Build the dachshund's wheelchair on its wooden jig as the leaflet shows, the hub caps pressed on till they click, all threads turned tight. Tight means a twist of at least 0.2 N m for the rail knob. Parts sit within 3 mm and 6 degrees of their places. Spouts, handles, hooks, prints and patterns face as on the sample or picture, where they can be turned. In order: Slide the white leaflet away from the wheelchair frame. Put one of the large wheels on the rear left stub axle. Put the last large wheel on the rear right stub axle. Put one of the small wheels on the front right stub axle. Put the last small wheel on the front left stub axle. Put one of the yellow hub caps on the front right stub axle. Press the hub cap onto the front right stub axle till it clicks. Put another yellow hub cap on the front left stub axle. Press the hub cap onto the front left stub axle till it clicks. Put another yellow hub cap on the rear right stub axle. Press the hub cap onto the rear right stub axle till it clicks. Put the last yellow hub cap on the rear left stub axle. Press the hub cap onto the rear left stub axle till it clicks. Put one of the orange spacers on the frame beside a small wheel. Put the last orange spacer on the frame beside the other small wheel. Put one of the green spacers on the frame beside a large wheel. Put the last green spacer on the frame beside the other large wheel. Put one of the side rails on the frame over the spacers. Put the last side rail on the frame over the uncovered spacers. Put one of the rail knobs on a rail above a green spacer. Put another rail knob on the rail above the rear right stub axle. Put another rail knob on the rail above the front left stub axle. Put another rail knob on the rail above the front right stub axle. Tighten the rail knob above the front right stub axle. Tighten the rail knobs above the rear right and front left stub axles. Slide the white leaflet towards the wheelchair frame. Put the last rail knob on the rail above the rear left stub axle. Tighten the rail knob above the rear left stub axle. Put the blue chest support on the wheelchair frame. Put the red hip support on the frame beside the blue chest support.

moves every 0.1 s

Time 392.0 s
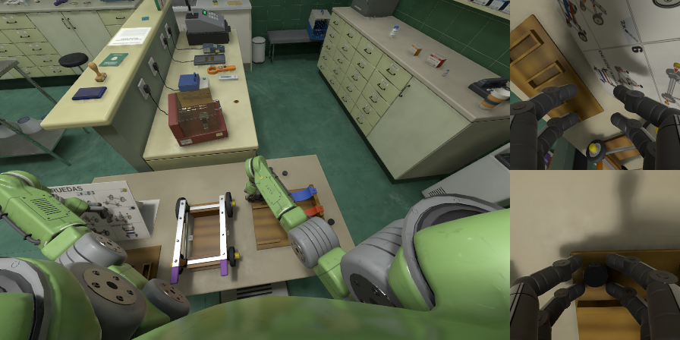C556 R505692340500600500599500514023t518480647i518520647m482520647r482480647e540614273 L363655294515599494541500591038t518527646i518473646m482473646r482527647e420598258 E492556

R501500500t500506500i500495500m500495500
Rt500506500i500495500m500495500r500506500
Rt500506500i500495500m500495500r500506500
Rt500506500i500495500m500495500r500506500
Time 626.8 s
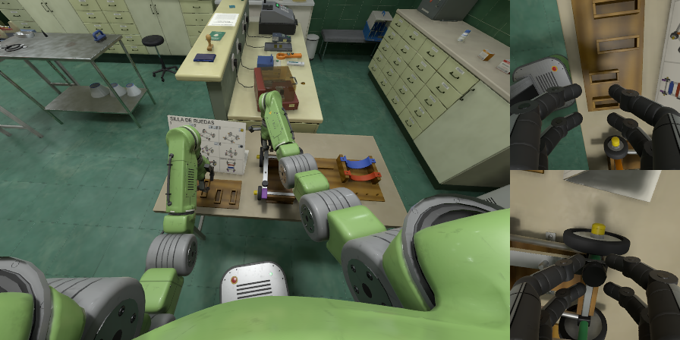C556 R518664396500600499479501598021t519482647i518519646m482518647r482481647e535607321 L451654338500600500519500598029t519522647i518477647m482478646r482523647e453619265 E492556

R500498498500448500500r500501500
R500498498500447500500r500501500
R500499498500447500500
R500500499500447500500
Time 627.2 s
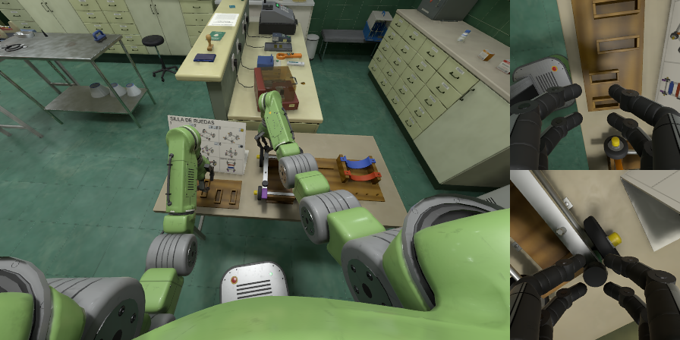C556 R518664396500600500415500553019t519482647i518518646m482518647r482482647e535606320 L451654338500600500519500598029t519522647i518477647m482478646r482523647e453619265 E492556

R500499499500447500500
R501499498500447500500
R501499498500447500500
R501499498500447500500
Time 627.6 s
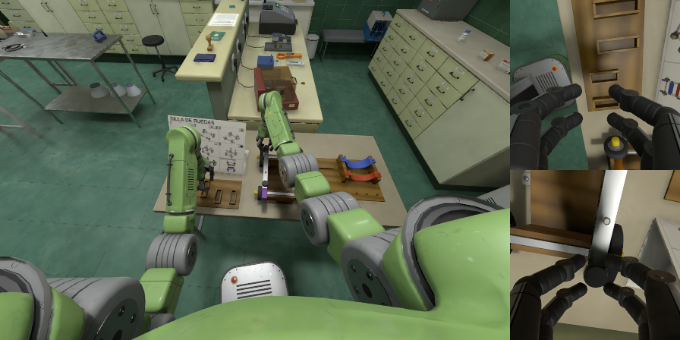C556 R518664396500600500403500476019t519482647i518518646m482518647r482482647e535605320 L451654338500600500519500598029t519522647i518477647m482478646r482523647e453619265 E492556

R500499499500448500500
R500499499500448500500e500497501
R500498498500447500500
R500499498500447500500
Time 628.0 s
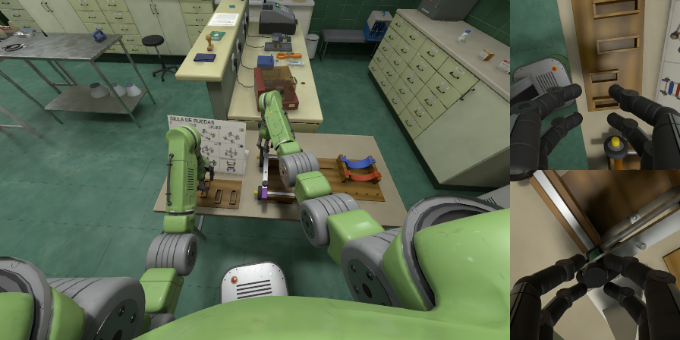C556 R518663396500600500450500413019t519482647i518518646m482518647r482482647e535604320 L451654338500600500519500598029t519522647i518477647m482478646r482523647e453619265 E492556

R500499498500447500500
R501499498500447500500
R501499499500447500500
R500499499500447500500
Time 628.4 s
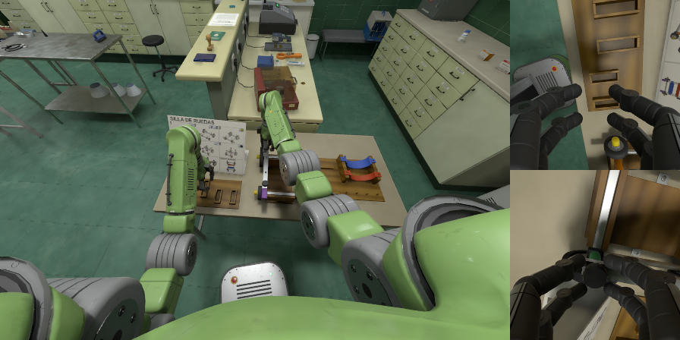C556 R518663396500600500528500404019t519482647i518518646m482518647r482482647e535602320 L451654338500600500519500598029t519522647i518477647m482478646r482523647e453619265 E492556

R500499499501447500500
R500499498500448500500
R501499498500448500500
R500499498500447500500
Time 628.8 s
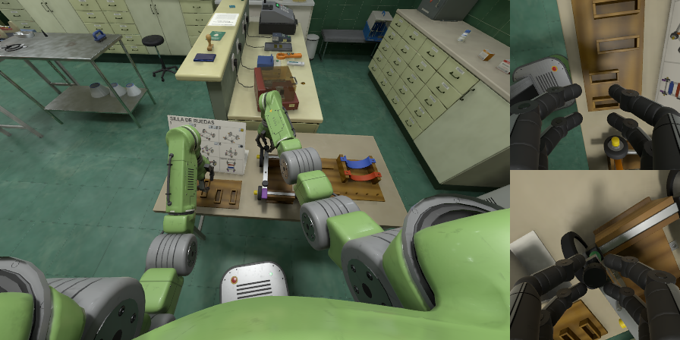C556 R518663396500600500588500453019t519482647i518518646m482518647r482482647e535599320 L451654338500600500519500598029t519522647i518477647m482478646r482523647e453619265 E492556

R500499498500447500500
R500499499500447500500
R501500498500447500500
R501500499500448501500
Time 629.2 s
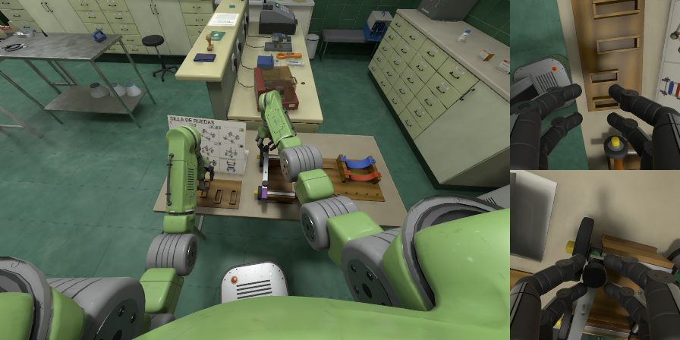C556 R518664396500600500595500531019t519482647i518518646m482518647r482482647e535596320 L451654338500600500519500598029t519522647i518477647m482478646r482523647e453619265 E492556

R500500498500453501500
R500499499500460500500t500503500i500498501m500497500r500503500
R501500498500474500500t500506500i500496501m500495500r500505500
R501499498500489500500i500495500r500505500
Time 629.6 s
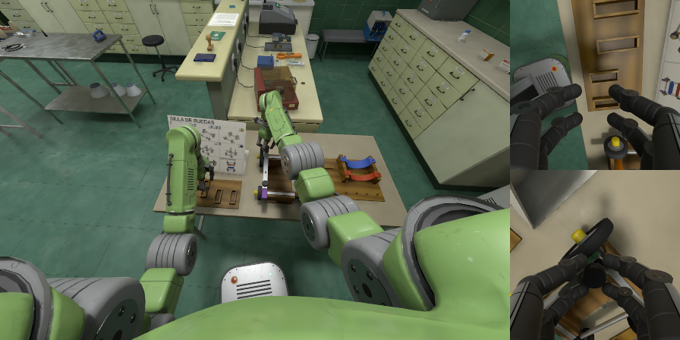C556 R518664396500600499568501573013t519486647i518515647m482515647r482486647e535594320 L451654338500600500519500598029t519522647i518477647m482478646r482523647e453619265 E492556

R500499498500499500500t500506500i500494500m500495500r500505500
R500499499501508500500t500506500i500494500m500495500r500505500
R500499499501526500500t500506500i500495500m500495500r500505500
R501499498500543500500t499505500i500494500m500495500r500505500
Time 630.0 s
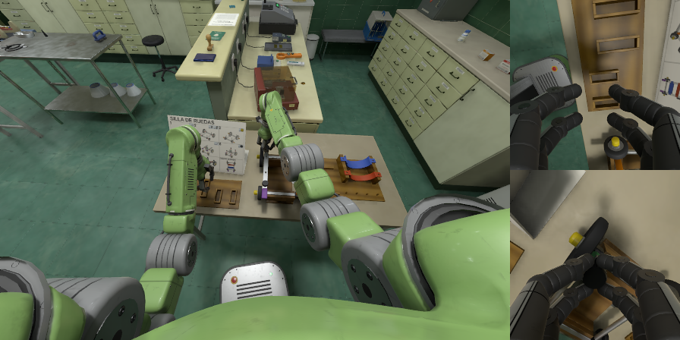C556 R518664396500600500585500553000t519493647i518509647m482510647r482491647e535595320 L451654338500600500519500598029t519522647i518477647m482478646r482523647e453619265 E492556

R501499498500551500500i500494500m500495500r500506500
R501499499500553500500t500504498i500496498m500496498r500504498
R500499499500553500500t500508496i500492496m500492496r500509496
R501499499500553500500t500511494i500487493m500487493r500512493
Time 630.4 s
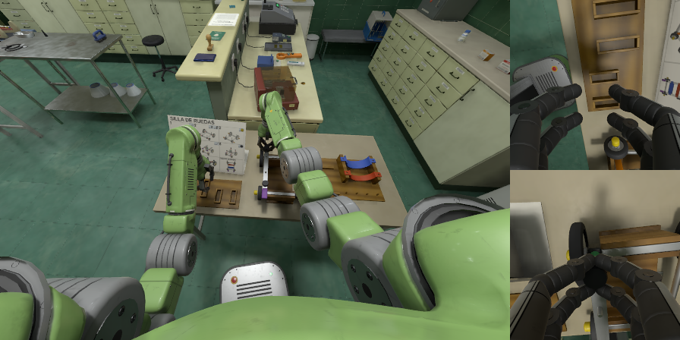C556 R518664396500600500597500476000t519494647i518507647m482507646r482493647e535598320 L451654338500600500519500598029t519522647i518477647m482478646r482523647e453619265 E492556

R501499499500552500500i500486493m500487494r500513494
R501498499500552500500r500513494
R501498499500553500500
R501498499501553500500
